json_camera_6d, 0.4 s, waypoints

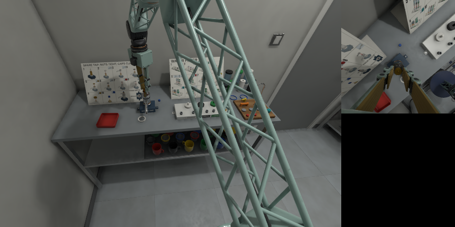R -168 -174 972, 0 72 69, 72 48 -50, 34. Camera 737, 0 -72 -69
{"arm": {"position": [-0.168, -0.174, 0.972], "rotation": [0.690, -0.502, 0.521, 0.724, 0.475, -0.501], "gripper": 0.034}}

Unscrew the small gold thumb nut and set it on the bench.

{"arm": {"position": [-0.168, -0.174, 0.972], "rotation": [0.990, -0.099, 0.100, 0.140, 0.682, -0.717], "gripper": 0.034}}
